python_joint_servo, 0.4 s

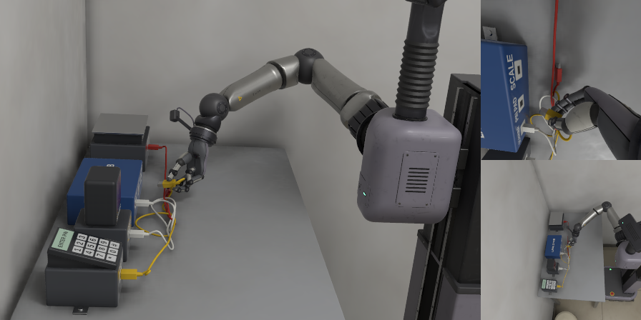R joints 130 63 42 111 117 41 -14, 523 -146 62, 63 71 -32, -30 -15 -94, 8, tips 12 29 105, 20 49 106, 5 50 106, -8 36 47. Torso joints 698. Base. Camera 495 1254 649, -8 -93 -35, -100 6 6
arm.servo_j([2.269, 1.103, 0.730, 1.933, 2.048, 0.717, -0.241])
arm.gripper.move(0.008)
arm.move_thumb(0.012, 0.029, 0.105)
arm.move_index(0.020, 0.049, 0.106)
arm.move_middle(0.005, 0.050, 0.106)
arm.move_ring(-0.008, 0.036, 0.047)
torso.move(0.698)
base.move(0.000, 0.000, 0.000)

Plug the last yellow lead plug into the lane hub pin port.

arm.servo_j([2.008, 1.187, 0.909, 1.832, 2.288, 0.611, -0.830])
arm.gripper.move(0.000)
arm.move_thumb(0.014, 0.045, 0.100)
arm.move_index(0.018, 0.039, 0.102)
arm.move_middle(0.005, 0.042, 0.102)
arm.move_ring(-0.008, 0.035, 0.047)
